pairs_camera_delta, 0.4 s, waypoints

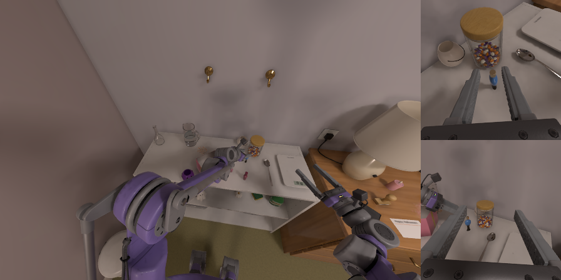R 397 121 571, -30 -64 71, 96 -18 24, 80. L 210 74 811, 61 3 79, 65 55 -53, 35. Camera 743, 0 -69 -72

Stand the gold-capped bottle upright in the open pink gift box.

R: position x=+0 y=+0 z=+0 | L: position x=+4 y=+3 z=+6
